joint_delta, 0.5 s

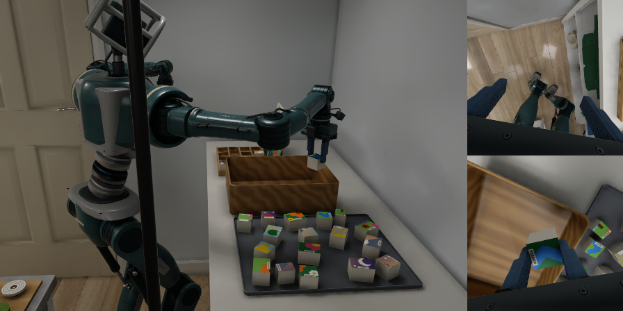R joints 89 70 -80 84 -92 99 17, 468 -465 175, 0 -1 -100, -6 -100 1, 41. L joints 101 65 -91 121 -81 96 -99, 379 263 191, 0 0 -100, 42 -91 0, 110. Torso joints 402. Base. Camera -568 -1120 630, 66 67 -35, 71 -70 1

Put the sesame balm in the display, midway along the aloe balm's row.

R503400494616521502575498 L500500500500500499500500 B500500500
